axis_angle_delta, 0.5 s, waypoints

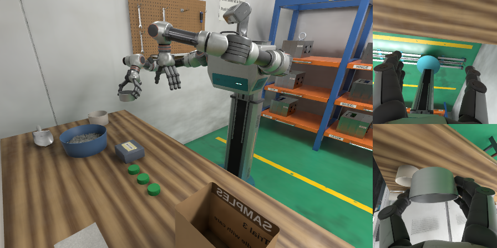R 611 -378 154, 56 32 -76, -50 87 0, 88, tips 0 -56 145, 23 46 147, 0 50 146, -23 47 147. L 553 -75 262, 0 0 -100, 0 -100 0, 126, tips 0 76 145, 23 -74 147, 0 -74 147, -23 -74 147. Base. Camera 1134 692 481, -62 -66 -42, -73 68 1

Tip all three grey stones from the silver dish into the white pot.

right position: 0.9 0.2 0.2; rotation: 0.27 0.43 -0.86 4.1; gripper: 7.3; thumb: 0.0 1.4 0.1; index: 0.0 -0.8 0.0; middle: 0.0 -1.1 0.0; ring: 0.0 -0.8 0.0
left position: 0.0 0.0 0.0
